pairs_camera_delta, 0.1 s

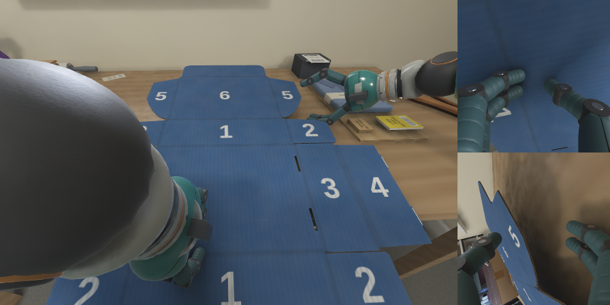R 221 -140 490, -66 -2 75, 37 86 35, 80, tips 0 -49 146, 12 48 147, -12 49 147. L -50 124 268, 7 50 86, 22 -85 48, 24, tips 0 21 145, 12 -19 146, -12 -21 147. Base. Head 0 42. Camera 1037, 0 -74 -67

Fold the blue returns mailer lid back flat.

R: position x=+0 y=+0 z=+0 grip=+1 thumb thumb_x=+0 thumb_y=+0 thumb_z=+0 index index_x=+0 index_y=+0 index_z=+0 middle middle_x=+0 middle_y=+0 middle_z=+0 | L: position x=+0 y=+1 z=+2 rotation rx=+0.1 ry=+0.2 rz=+0.0 grip=+3 thumb thumb_x=+0 thumb_y=+0 thumb_z=+0 index index_x=+0 index_y=-5 index_z=+2 middle middle_x=+0 middle_y=+1 middle_z=+0 | base forward=+0 left=+0 turn_left=+0.0
